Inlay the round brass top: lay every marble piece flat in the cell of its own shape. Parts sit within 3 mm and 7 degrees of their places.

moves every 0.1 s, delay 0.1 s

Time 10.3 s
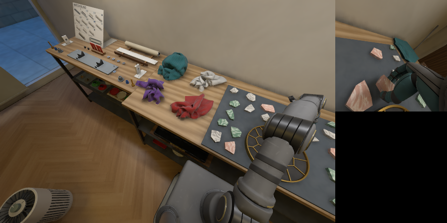C555 R661641323500600500600500491030t513517604i517558605m503560605e572570281

R433489493500482500500
R434496493500482501500
R438502493499482501500
R448508494499485501500
R460512496500488501500
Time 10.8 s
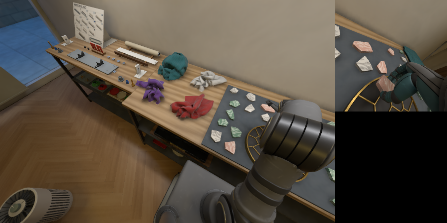C555 R632639321500600500598500519030t513517604i517558605m503560605e555554268

R476515497500493501500
R488515499
R497512499
R500509500
R501506500
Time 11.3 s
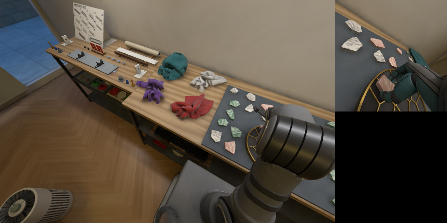C555 R625645320499600500597501525030t513517604i517558605m503560605e553554267

hold
hold
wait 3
R499499500501499500500
R498499500501498500500
R497499500501498500500
